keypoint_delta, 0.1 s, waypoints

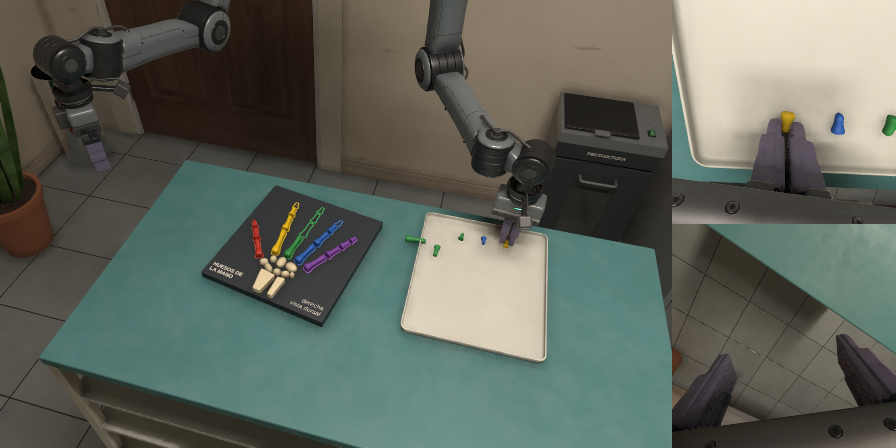R -494 705 897, 0 100 0, 46 0 -89, 94. L 377 870 810, 0 100 0, -92 0 39, 8. Base. Camera 892, 0 72 70, 100 0 0

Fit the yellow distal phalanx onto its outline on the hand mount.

R501500500498500500501500501 L496472500508501498493501504 B500500500
